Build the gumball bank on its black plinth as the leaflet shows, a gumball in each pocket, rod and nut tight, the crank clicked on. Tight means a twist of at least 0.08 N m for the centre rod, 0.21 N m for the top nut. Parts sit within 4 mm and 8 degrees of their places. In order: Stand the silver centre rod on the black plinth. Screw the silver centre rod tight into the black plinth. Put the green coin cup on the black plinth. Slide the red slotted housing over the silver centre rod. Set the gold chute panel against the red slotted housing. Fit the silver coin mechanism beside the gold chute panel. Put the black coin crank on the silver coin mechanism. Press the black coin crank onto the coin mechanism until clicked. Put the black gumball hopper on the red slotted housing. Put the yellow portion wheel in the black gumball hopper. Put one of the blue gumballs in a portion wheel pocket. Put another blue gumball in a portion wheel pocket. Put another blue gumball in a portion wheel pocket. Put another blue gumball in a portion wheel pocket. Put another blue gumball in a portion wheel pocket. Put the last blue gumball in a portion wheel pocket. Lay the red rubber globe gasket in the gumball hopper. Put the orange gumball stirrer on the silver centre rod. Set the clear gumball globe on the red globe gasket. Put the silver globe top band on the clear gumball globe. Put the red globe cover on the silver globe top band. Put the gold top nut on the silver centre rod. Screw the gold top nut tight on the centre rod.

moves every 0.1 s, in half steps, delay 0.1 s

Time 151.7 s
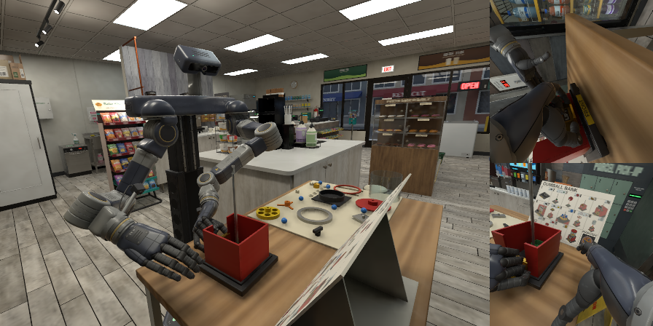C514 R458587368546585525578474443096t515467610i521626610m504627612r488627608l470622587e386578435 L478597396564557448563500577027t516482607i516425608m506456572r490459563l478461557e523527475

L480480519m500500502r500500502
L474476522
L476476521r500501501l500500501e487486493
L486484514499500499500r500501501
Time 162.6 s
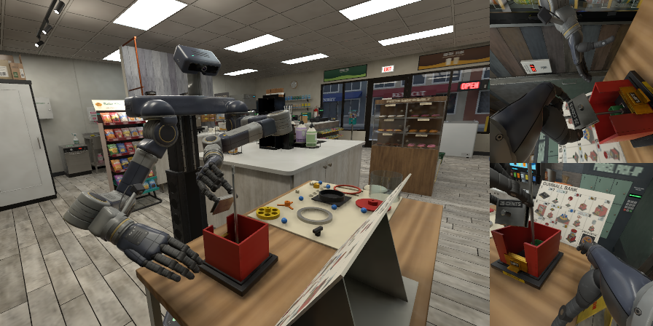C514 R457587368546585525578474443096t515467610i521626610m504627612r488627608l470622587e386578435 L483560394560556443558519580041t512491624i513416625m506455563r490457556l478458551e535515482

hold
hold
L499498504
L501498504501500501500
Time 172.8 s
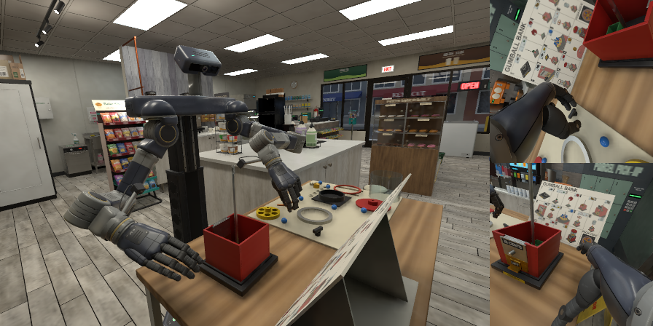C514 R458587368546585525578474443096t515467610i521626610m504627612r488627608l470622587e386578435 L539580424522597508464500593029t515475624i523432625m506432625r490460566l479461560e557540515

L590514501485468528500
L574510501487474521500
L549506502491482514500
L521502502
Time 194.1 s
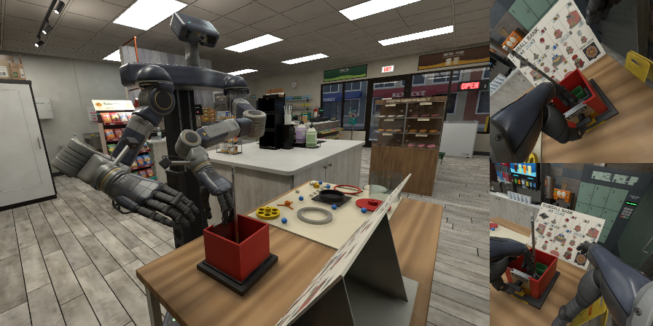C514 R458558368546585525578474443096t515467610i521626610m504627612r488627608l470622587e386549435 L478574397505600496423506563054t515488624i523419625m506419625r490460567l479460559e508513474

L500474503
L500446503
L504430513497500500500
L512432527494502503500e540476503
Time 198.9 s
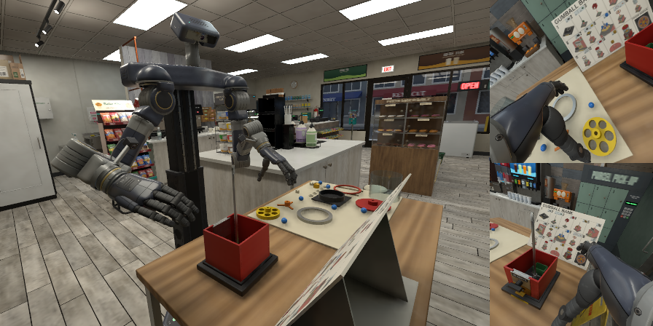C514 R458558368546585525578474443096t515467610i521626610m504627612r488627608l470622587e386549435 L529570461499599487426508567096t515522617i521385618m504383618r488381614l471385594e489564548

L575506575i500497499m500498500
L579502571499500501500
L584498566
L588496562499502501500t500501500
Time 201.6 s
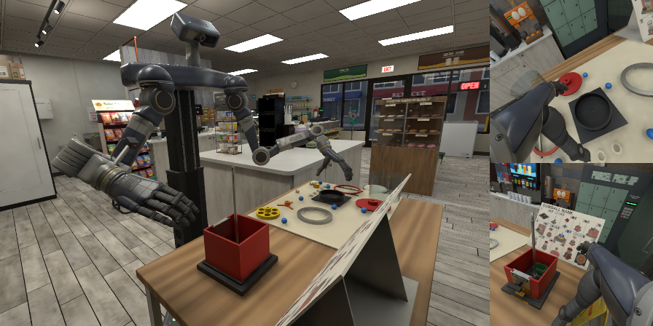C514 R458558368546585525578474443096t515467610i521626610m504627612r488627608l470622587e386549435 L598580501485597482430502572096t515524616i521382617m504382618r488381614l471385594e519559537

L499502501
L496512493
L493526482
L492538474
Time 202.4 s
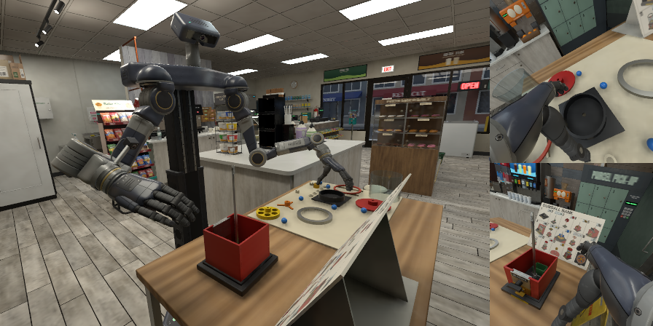C514 R458558368546585525578474443096t515467610i521626610m504627612r488627608l470622587e386549435 L597592493484597482430502572096t515524616i521382617m504382618r488381614l471385594e514560537

L499534499
L499518501
hold
L499500501
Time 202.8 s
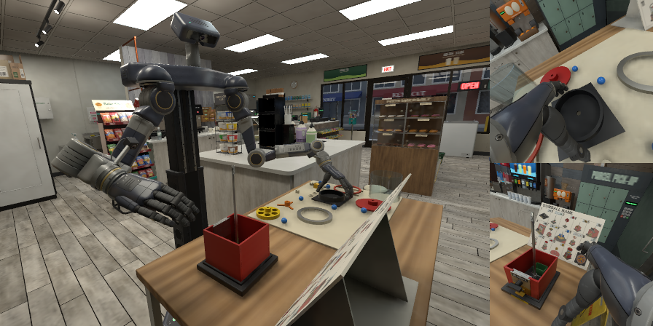C514 R458558368546585525578474443096t515467610i521626610m504627612r488627608l470622587e386549435 L596598492485597482430502572096t515524616i521382617m504382618r488381614l471385594e513560537

hold
Lt500499501i500503503m500505503r500504503l500504503
Lt500495503i500504503r500505503l500505504
Li500506504m500505503r500505503l500505504
Li500508504m500505503r500505503l500505504
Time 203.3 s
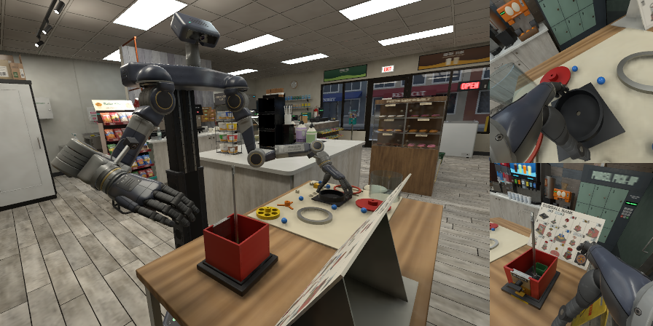C514 R458558368546585525578474443096t515467610i521626610m504627612r488627608l470622587e386549435 L596598492485597482430502572096t515520618i521386620m504387621r488385617l471389598e513560537

Li500507504m500505503r500505503l500505503
Lt500499501i500506503m500505503r500505503l501505503
Lt500498501i500501500m500505502r500505502l501505503
Lt500495503m500505501r500505502l500502502
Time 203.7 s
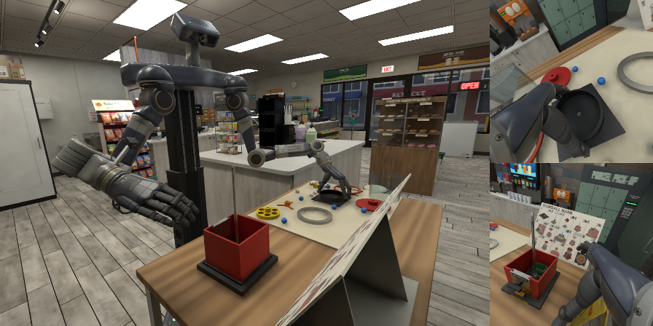C514 R458558368546585525578474443096t515467610i521626610m504627612r488627608l470622587e386549435 L597598492485597482430503572096t515518620i521391623m504392625r488392621l472396602e513560537

Lt500495503m500501500r500505501
L499500504t500495502r500506500l500502501
Lt500494501i500503501m500502500r500501500
Lt500483504i500508503m500505501r500504501
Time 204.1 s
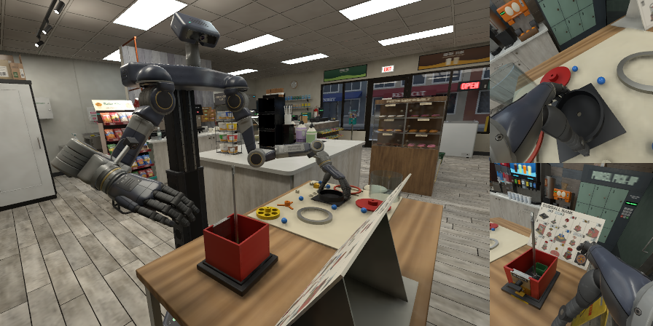C514 R458558368546585525578474443096t515467610i521626610m504627612r488627608l470622587e386549435 L596598492485597482430502572096t515518620i521391622m504392624r488393620l473400605e513560537

Lt500473505i500513503m500508501r500506502
Li500512503m500509501
Lt499482505i500511503m500504501
Lt499489505i500509503m500502501r500501500
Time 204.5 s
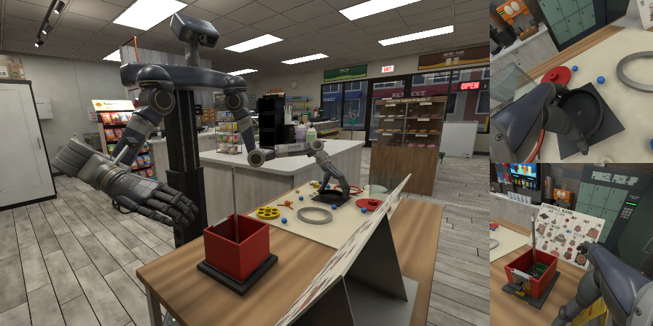C514 R457558368546585525578474443096t515467610i521626610m504627612r488627608l470622587e386549435 L596597493484597483430501572096t516515619i521391622m504394625r488397622l473401605e514560537

Lt499493504i500506502m500501500r500499500
hold
Lt499490504i500505502m500499500
L500500500499500499500
L499482499i500504502r499499500
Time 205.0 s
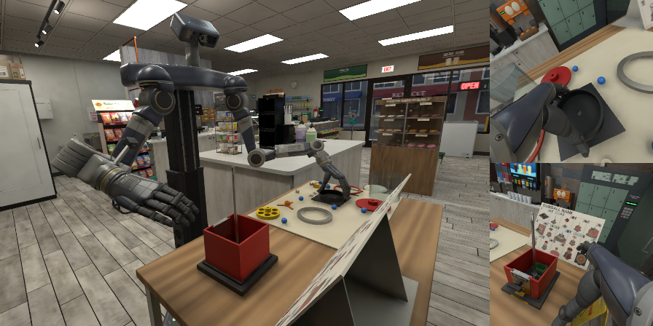C514 R458558368546585525578474443096t515467610i521626610m504627612r488627608l470622587e386549435 L596597493485597482430502572096t515517619i521391622m504394625r488397622l473401605e514560537

L499460499m500501500
L493446496t500492504i500507503m500506501l499499499
L482442490t501494503i500506502l500501500
L464444477497500500500t501494503i500506502m500505501
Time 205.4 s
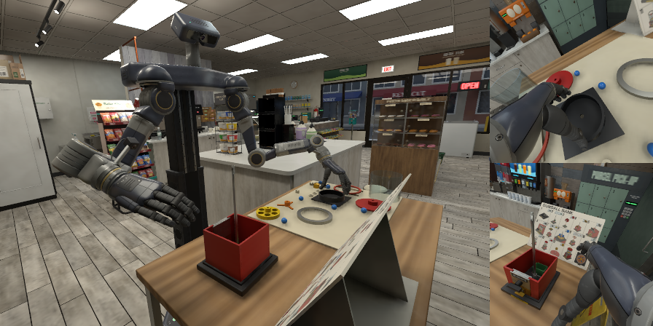C514 R458558368546585525578474443096t515467610i521626610m504627612r488627608l470622587e386549435 L595589492485597482430503572095t515507624i521396625m504397626r487396622l473402606e514560536

L448450464t500499500i500504500m500502499r500502500l500504502
L438452457496500501500t500500499i500504499m500503499r500504500l499505502
L457466470i500502499m500504499l499505502
L482488490i500504500m500505500r500504500
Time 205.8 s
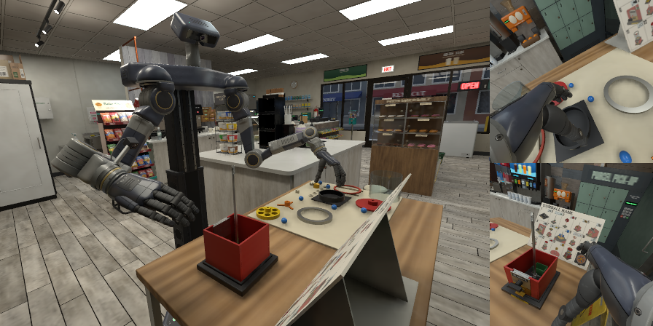C514 R458558368546585525578474443096t515467610i521626610m504627612r488627608l470622587e386549435 L584578483485597480430504571086t515503625i521403625m504401625r487399622l473409608e509562536

Lt500498499i500506500m500506500r500504500l500506501
Lt500495500m500506500r500504500l500505500
L500500503t500494500i500505500m500505500r500504500l500504500
Lt500495500i500505500m500505500r500504500l500503500
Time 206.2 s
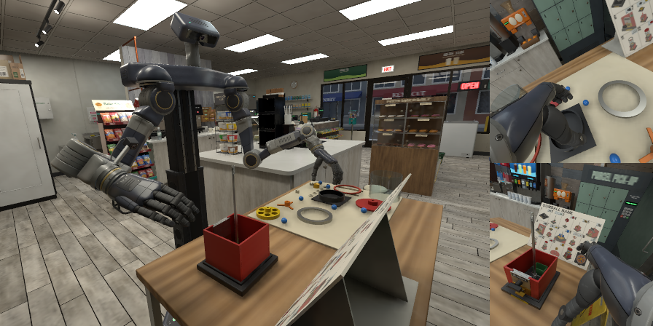C514 R458558368546585525578474443096t515467610i521626610m504627612r488627608l470622587e386549435 L583577483485597480430504571076t515500624i521409625m504409625r487404622l472415609e509562536

Lt500495500i500505500m500505500r500504500l500504500
Lt500495500i500505500m500505500r500504500l500504500
L500498503t500495500i500505500m500505500r500504500l500504500
Lt500495500i500505500m500505500r500504500l500504500
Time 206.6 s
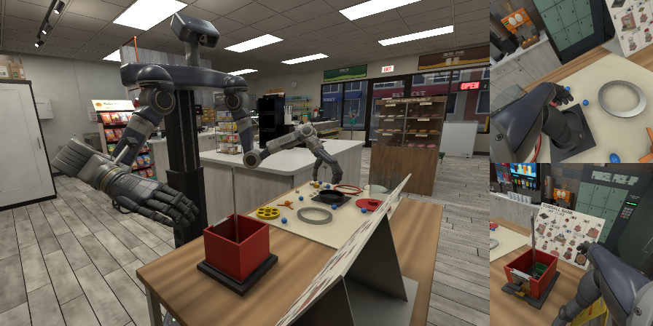C514 R458558368546585525578474443096t515467610i521626610m504627612r488627608l470622587e386549435 L583577483485597480430504571064t515494624i521416625m504415625r487409622l472420609e509562536

Lt500495500i500505500m500505500r500504500l500504500
Lt500495500i500505500m500505500r500504500l500504500
Lt500495500i500505500m500505500r500505500l500504500
Lt500495500i500505500m500505500r500505500l500504500
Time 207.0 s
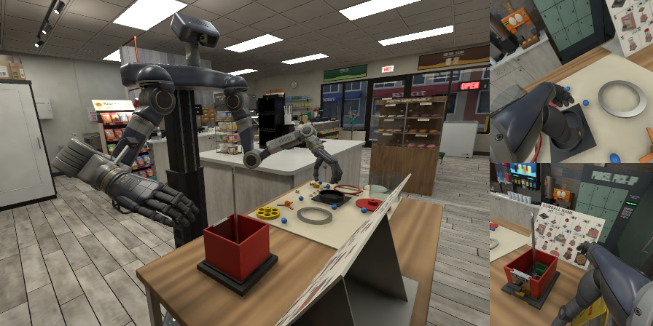C514 R458558368546585525578474443096t515467610i521626610m504627612r488627608l470622587e386549435 L583577483485597480430504571051t515488624i521422625m504421625r487414622l472425609e509562536

Lt500496500i500505500m500504500r500505500l500505500
Lt500496500i500505500m500504500r500505500l500505500
Lt500496500i500505500m500504500r500505500l500505500
Lt500496500i500505500m500504500r500505500l500505500
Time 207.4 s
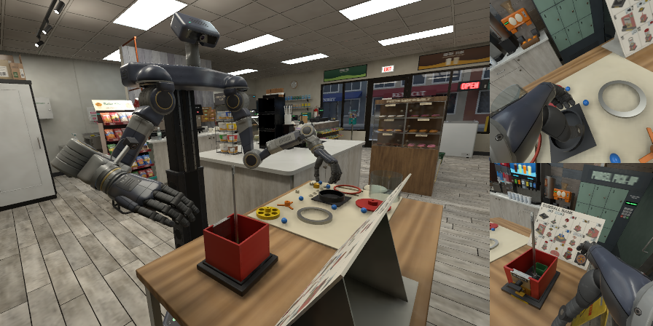C514 R458558368546585525578474443096t515467610i521626610m504627612r488627608l470622587e386549435 L583577483485597480430504571040t515483624i521429625m504427625r487421622l472431609e509562536

Lt500496500i500505500m500504500r500505500l500506500
Lt500495500i500505500m500504500r500506500l500506500
Lt500495500i500505500m500504500r500506500l501506500
Lt500495500i500505500m499504500r500506500l501506500
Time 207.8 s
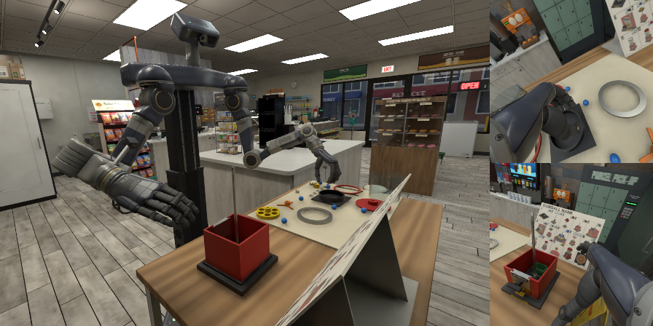C514 R458558368546585525578474443096t515467610i521626610m504627612r488627608l470622587e386549435 L583577483485597480430504571029t515477624i521435625m505432625r487427622l472438610e509562536

Lt500495500i500505500m499504500r500506500l500506500
Lt500495500i500505500m500504500r500506500l500506500
Lt500495500i500505500m500505500r500506500
Lt500495500i500505500m500505500r500506500
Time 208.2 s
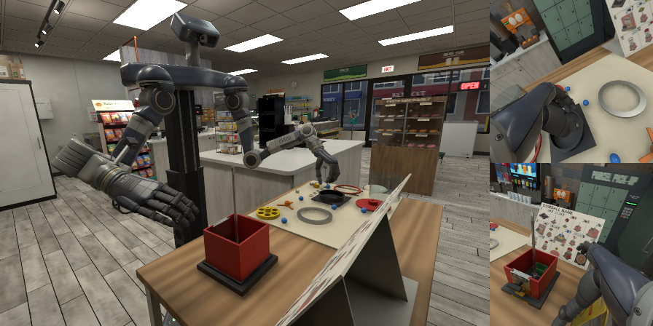C514 R458558368546585525578474443096t515467610i521626610m504627612r488627608l470622587e386549435 L583577483485597480430504571017t515471624i521441626m504437625r487435622l472446610e509562536

Lt499495500i500506500m500505500r500506500
Lt499495500i500506500m500505500r500506500
Lt500495500m500505500r500506500
L500500503t501500500i500498500m500498500r500498500l500495500
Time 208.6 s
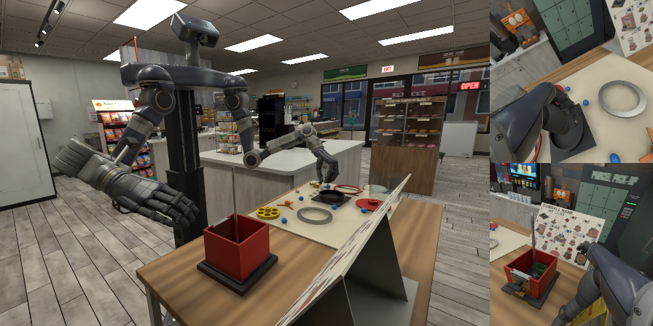C514 R458558368546585525578474443096t515467610i521626610m504627612r488627608l470622587e386549435 L583577483485597480430504571005t515465625i521448626m504444625r487443622l472447610e509562536

L511502517t500510500i500484500m500488500r500492499l499484500
L528506537501500499500t500519500i500478501m500483500r500481500l499478500
L544510557t500524500i500475500m500475500r500477500l500475500
L557512570501502501500t500526499i500472499m500474500r500474500l499475498
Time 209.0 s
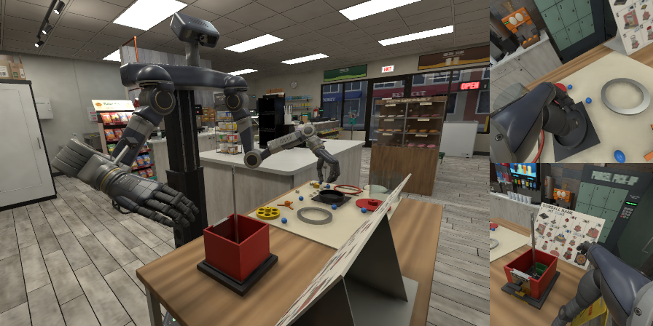C514 R458558368546585525578474443096t515467610i521626610m504627612r488627608l470622587e386549435 L587578488486597480430504572032t515477625i521431626m504430625r487430622l471428610e512561536

L554512567t500524500i500472499m500472500r500478501l499476495
L542508552501500499500t500524497i500474496m500474498r500477499l500477490
L522504531501500499500t500523494i500477492m500478495r500476494l501479487
Lt500518492i500483492m500485494
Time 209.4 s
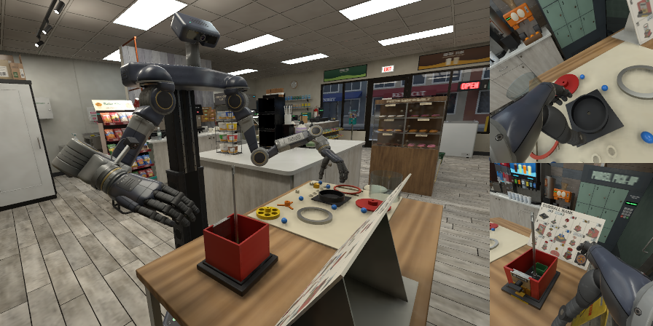C514 R458558368546585525578474443096t515467610i521626610m504627612r488627608l470622587e386549435 L598580500485597481431503572096t515509623i521396624m504395625r487399622l471397603e518559537

Lt499512494m500490495r500489495l500491493
L499500501r500493496l500494495
Lt500502498
L499510493
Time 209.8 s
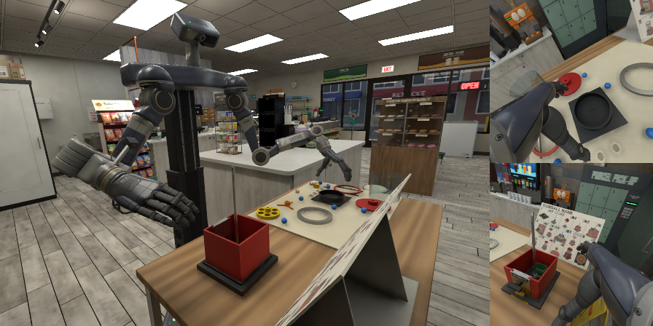C514 R458558368546585525578474443096t515467610i521626610m504627612r488627608l470622587e386549435 L598581501485597482431503572096t515524616i521382617m504382619r487383615l473388597e518559537

L496522482
L491534473
L488542467501500499500
L491544470
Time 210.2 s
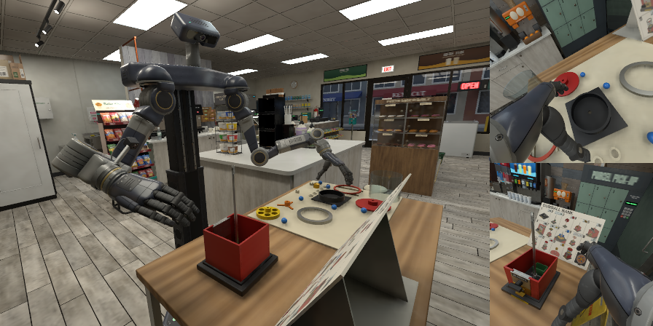C514 R458558368546585525578474443096t515467610i521626610m504627612r488627608l470622587e386549435 L597587496485597482431503572096t515524616i521382617m504382619r487381614l473387596e516560537

L493544479
L496540490
L497534497500500500500l499498498
L499522501
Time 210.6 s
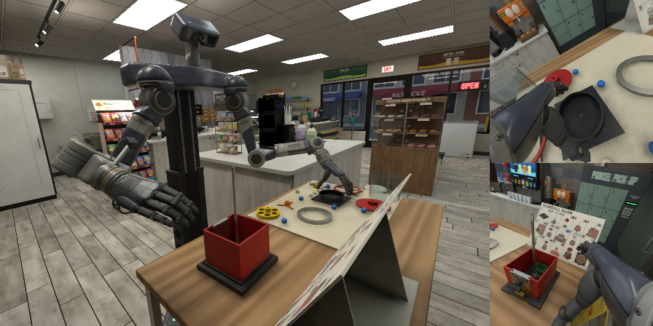C514 R458558368546585525578474443096t515467610i521626610m504627612r488627608l470622587e386549435 L596596492485597483431502572096t515524616i521382617m504382619r487381614l473387596e513560536

L499508501
hold
hold
Lt500500501i500504502m500503502r500501501l499503503
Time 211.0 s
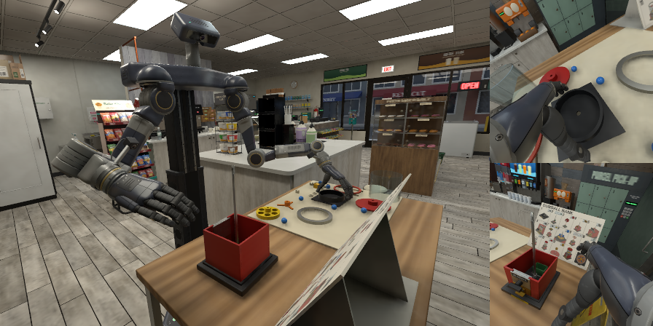C514 R458558368546585525578474443096t515467610i521626610m504627612r488627608l470622587e386549435 L596598492485597483431502572096t515524616i521382617m504382619r487381614l472387596e513560536

Lt500496503i500506504m500506503r500504503l500511508
Lm500506503l500510507
Lt500495502i500506503m500505503r500505503
Lt500497502i500507504m500504503r500505503l500504502
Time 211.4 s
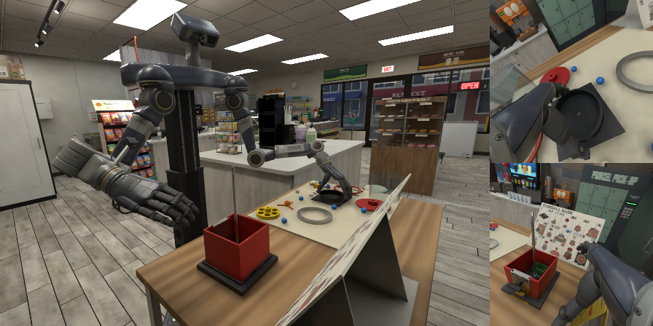C514 R458558368546585525578474443096t515467610i521626610m504627612r488627608l470622587e386549435 L596598492485597483431502572096t515520618i521389621m504388622r487386617l472398604e513560536

Lt500498502m500504503r500504503l500504502
Lt500498501i501500500m500505502r500504503
Lt500494503i500500499m500506501r500505502l500497499
Lt500494503m500501500r500506502l500501500
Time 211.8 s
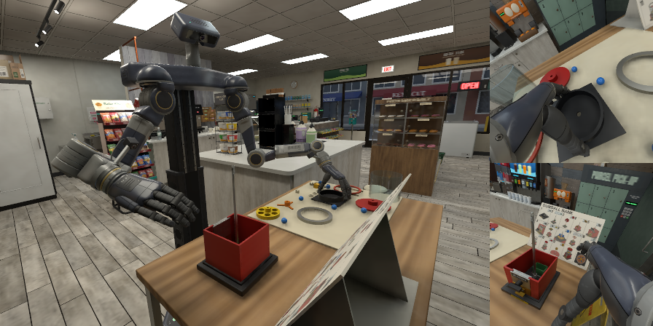C514 R458558368546585525578474443096t515467610i521626610m504627612r488627608l470622587e386549435 L596598492485597482431502572096t515516621i521391622m504392625r487391621l472401605e513560536

Lr500505501l500503501
Lt500493502i500504502m500503501l500497499
Lt501482503i500509503m500507501r500501500
Lt501473504i500514504m500510501r500502501
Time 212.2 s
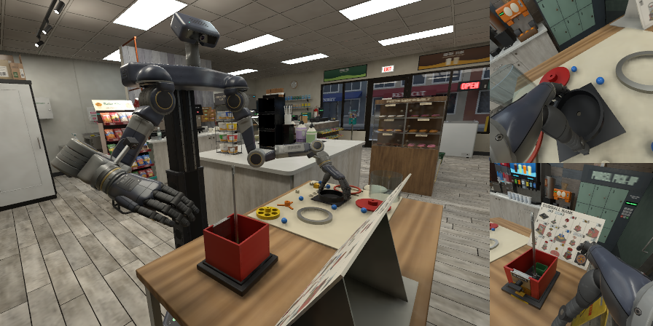C514 R458558368546585525578474443096t515467610i521626610m504627612r488627608l470622587e386549435 L596598492485597483431502572096t515514622i521392623m504391625r487393621l473402605e513560536

Lm500511501r500506502
Lt499479503i500514504m500513502r500505501
Lr500506502
Lt498479503
L500498500
L500482500
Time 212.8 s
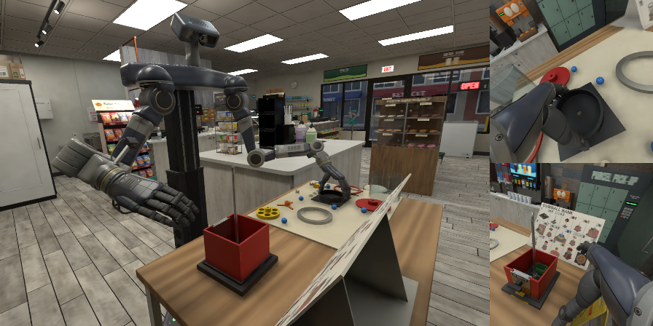C514 R458558368546585525578474443096t515467610i521626610m504627612r488627608l470622587e386549435 L596598492485597482431502572096t516511623i521392622m504390625r487392621l473400604e513560536

L500460500
L496444499t497479503r501507502
L489438491
L476436478
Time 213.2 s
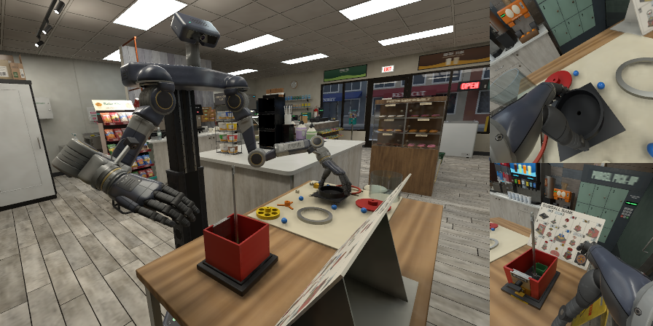C514 R458558368546585525578474443096t515467610i521626610m504627612r488627608l470622587e386549435 L595589491485597483431502572096t516512623i521392623m503390625r487392621l473400604e514560536

L462436467500498500500
L453434457
L447430451
L443428447t496479503m501513502
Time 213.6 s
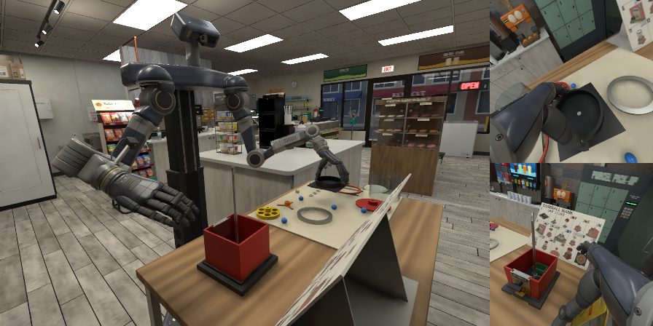C514 R458558368546585525578474443096t515467610i521626610m504627612r488627608l470622587e386549435 L587575483486597483430502571096t516511623i521392623m503390625r487392622l473399604e513560534

L443428447499498501500
L444428448
L444428448500498500500
L442432445
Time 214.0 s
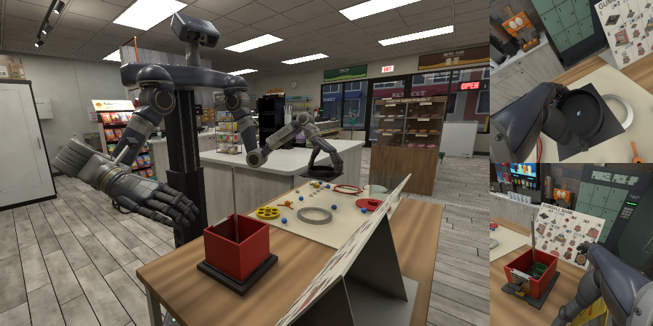C514 R458558368546585525578474443096t515467610i521626610m504627612r488627608l470622587e386549435 L575559470486597482429503570096t514512623i521392623m504390625r488392621l473399604e515559530

L439436442
L436442440499498501500
L435446438
L433452437500498500500
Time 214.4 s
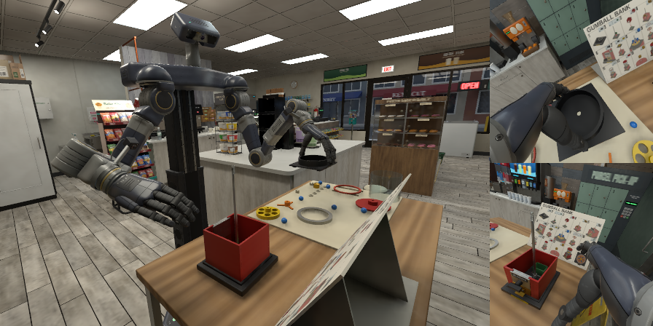C514 R458558368546585525578474443096t515467610i521626610m504627612r488627608l470622587e386549435 L561546457486597482428503569096t514512623i521392623m504390625r488392621l473399604e518555521

L430458437t499480503
L428464434500498503500
L428470431
L428474431500498500500
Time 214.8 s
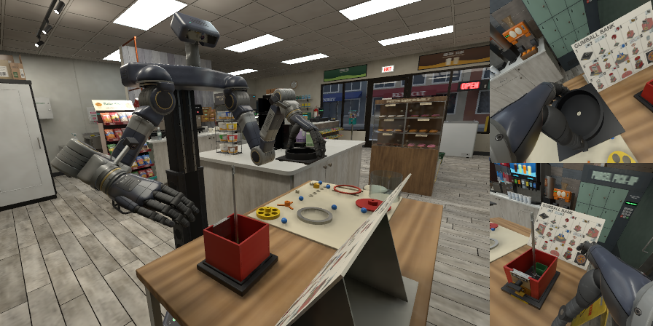C514 R458558368546585525578474443096t515467610i521626610m504627612r488627608l470622587e386549435 L545537441486597482427502568096t515512623i521392623m504390625r488392622l473399604e519550510

L426474432
L426474432499498499500
L428474434t500475504i499522506m500511500r500500499l500503501
L426474432499498501500
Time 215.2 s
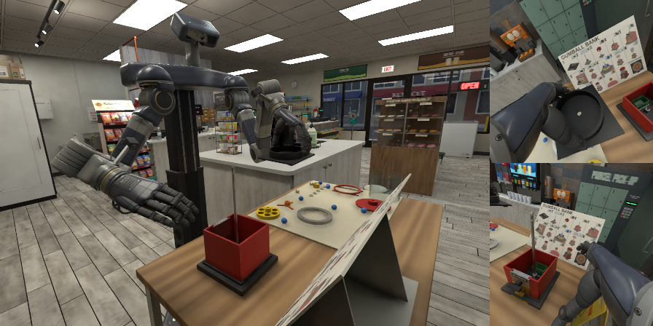C514 R458558368546585525578474443096t515467610i521626610m504627612r488627608l470622587e386549435 L529532425487597482425502567096t513510623i521392623m504395626r488398623l473400604e516544498

L426474432t502474505
L426476432499498499500i499520505r499501500
L428474431499496499500
L426474432
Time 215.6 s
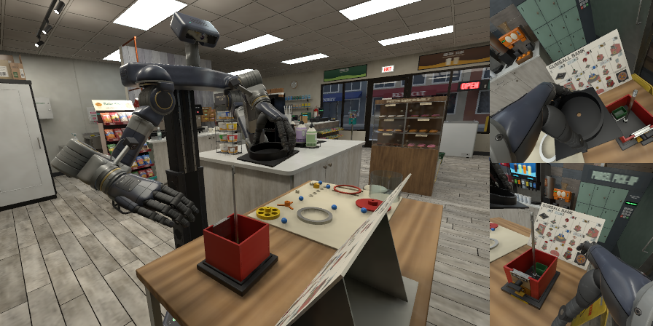C514 R458558368546585525578474443096t515467610i521626610m504627612r488627608l470622587e386549435 L513527409487597482424502565096t513512623i521393624m504396625r488398622l473406607e509534486

L428474434499498501500t503473505i499519505m500509500r500502500
L430478437
L435484441497498500500
L454508458i498519505m501509501r500503500
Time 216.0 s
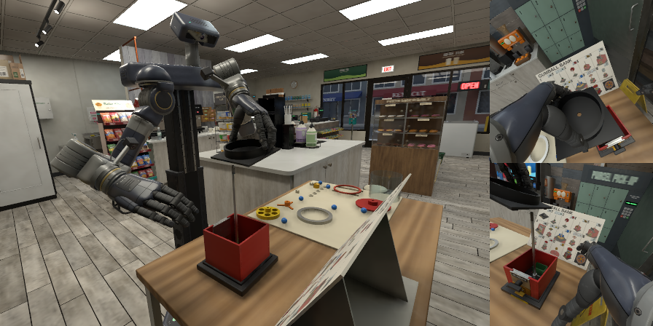C514 R458558368546585525578474443096t515467610i521626610m504627612r488627608l470622587e386549435 L497522393487597482423502564096t515512623i521393624m503396625r487399622l473406607e500523476

L476532481
L494530497e501510504
L500512503t500473505r500503500e506502500
hold
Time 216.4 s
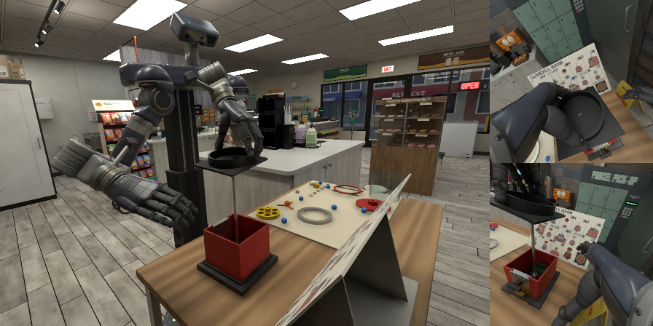C514 R458558368546585525578474443096t515467610i521626610m504627612r488627608l470622587e386549435 L492527388487597481423503564096t515512623i521393624m503397626r487402622l473406607e499524477

hold
L499496504500500500500t501473505r500502500
hold
L501498504500498503500m502509501r500500499
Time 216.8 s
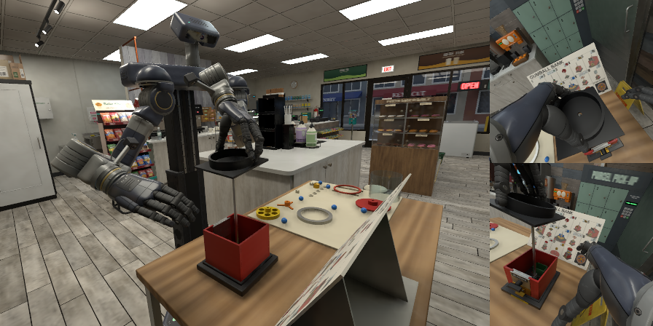C514 R458558368546585525578474443096t515467610i521626610m504627612r488627608l470622587e386549435 L492527388487597481423503564096t514512623i521393624m503397626r488405622l473406607e499523477

L507498504498494510500
L510498504498494516500r500498500
L507506504498496513500
L503514503
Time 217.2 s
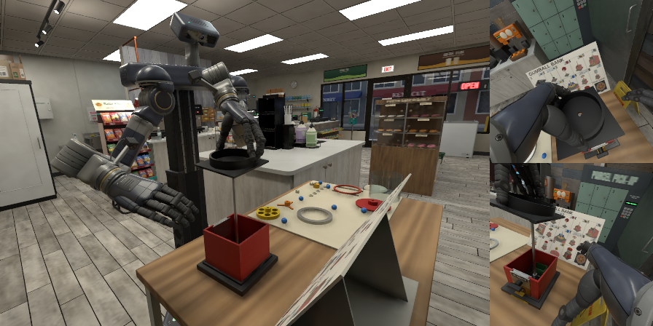C514 R458558368546585525578474443096t515467610i521626610m504627612r488627608l470622587e386549435 L493527388480596480421497561096t514512623i521393624m503397626r487403621l473405607e499524477

L500518503m502509500r500502500
L499514504
L499506504
Li497518505r500498500
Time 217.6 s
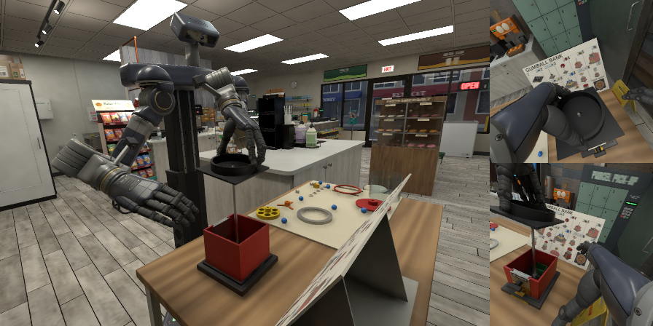C514 R458558368546585525578474443096t515467610i521626610m504627612r488627608l470622587e386549435 L493531388479596479421496561096t514512623i521393624m503397625r487405621l473405607e499526478

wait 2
Lr500502500
hold
L500498506
Lt502474505r500498500
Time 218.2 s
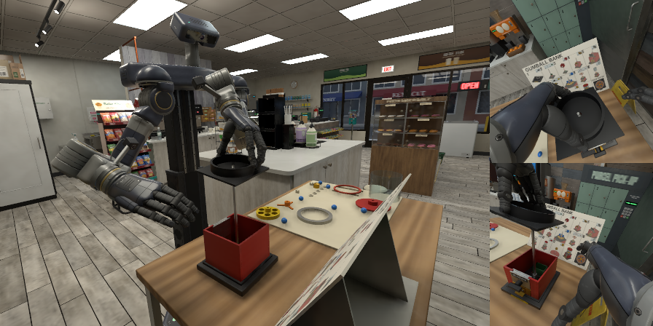C514 R458558368546585525578474443096t515467610i521626610m504627612r488627608l470622587e386549435 L493531388480596479421496561096t514512623i521393624m503397625r487405621l473405607e499526478

hold
L501496504
Lt501474505r500502500
hold
L501506507491500503500
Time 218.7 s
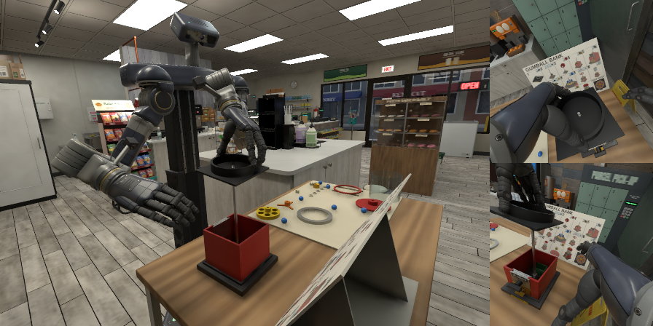C514 R458558368546585525578474443096t515467610i521626610m504627612r488627608l470622587e386549435 L493531388480596479421496561096t515512623i521394624m503397625r487404621l473405607e499526478

L503518509484498504500i498516504r500498500
L503538509486498503500
L501552507
L501562504m503509501r500502500
